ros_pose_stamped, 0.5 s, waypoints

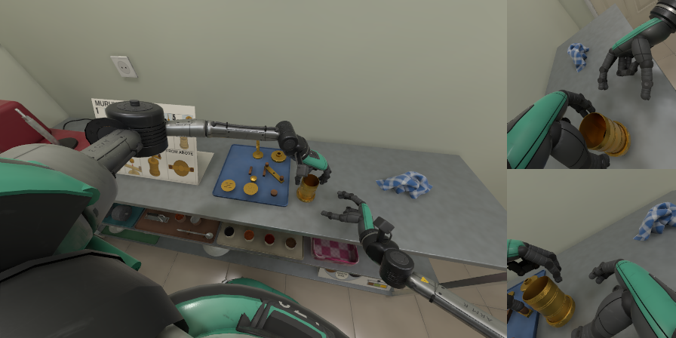R 456 -94 53, 36 79 -49, 91 -42 0, 83, tips 15 -2 125, 24 96 125, 6 96 125, -10 40 66, -21 39 60. L 495 -1 87, 1 0 -100, -49 87 0, 67, tips 15 -5 124, 24 -88 125, 6 -88 125, -10 -40 63, -22 -39 57. Base. Head 23 46. Camera 101 31 560, 59 27 -76, 39 -92 -3
right_pose: {position: {x: 0.4556, y: -0.0942, z: 0.0534}, orientation: {x: -0.726, y: -0.466, z: -0.426, w: 0.274}}
right_gripper: {position: 0.0833}
right_thumb: {thumb_x: 0.0149, thumb_y: -0.0021, thumb_z: 0.1246}
right_index: {index_x: 0.0238, index_y: 0.0960, index_z: 0.1254}
right_middle: {middle_x: 0.0060, middle_y: 0.0964, middle_z: 0.1253}
right_ring: {ring_x: -0.0100, ring_y: 0.0402, ring_z: 0.0663}
right_little: {little_x: -0.0210, little_y: 0.0387, little_z: 0.0599}
left_pose: {position: {x: 0.4949, y: -0.0006, z: 0.0870}, orientation: {x: -0.251, y: 0.968, z: 0.001, w: 0.003}}
left_gripper: {position: 0.0675}
left_thumb: {thumb_x: 0.0149, thumb_y: -0.0052, thumb_z: 0.1242}
left_index: {index_x: 0.0238, index_y: -0.0877, index_z: 0.1254}
left_middle: {middle_x: 0.0064, middle_y: -0.0877, middle_z: 0.1253}
left_ring: {ring_x: -0.0096, ring_y: -0.0400, ring_z: 0.0629}
left_little: {little_x: -0.0217, little_y: -0.0393, little_z: 0.0571}
base: {forward: 0.0000, left: 0.0000, turn_left: 0.000}
head: {pan: 0.401, tilt: 0.800}

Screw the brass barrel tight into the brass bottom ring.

right_pose: {position: {x: 0.4557, y: -0.0943, z: 0.0534}, orientation: {x: -0.726, y: -0.466, z: -0.426, w: 0.274}}
right_gripper: {position: 0.0835}
right_thumb: {thumb_x: 0.0150, thumb_y: -0.0024, thumb_z: 0.1246}
right_index: {index_x: 0.0230, index_y: 0.0963, index_z: 0.1254}
right_middle: {middle_x: 0.0060, middle_y: 0.0966, middle_z: 0.1253}
right_ring: {ring_x: -0.0101, ring_y: 0.0403, ring_z: 0.0655}
right_little: {little_x: -0.0207, little_y: 0.0387, little_z: 0.0600}
left_pose: {position: {x: 0.4942, y: -0.0004, z: 0.0851}, orientation: {x: -0.655, y: 0.755, z: 0.005, w: -0.002}}
left_gripper: {position: 0.0674}
left_thumb: {thumb_x: 0.0150, thumb_y: -0.0054, thumb_z: 0.1242}
left_index: {index_x: 0.0235, index_y: -0.0886, index_z: 0.1253}
left_middle: {middle_x: 0.0067, middle_y: -0.0876, middle_z: 0.1253}
left_ring: {ring_x: -0.0096, ring_y: -0.0400, ring_z: 0.0655}
left_little: {little_x: -0.0217, little_y: -0.0393, little_z: 0.0591}
base: {forward: 0.0000, left: -0.0001, turn_left: 0.000}
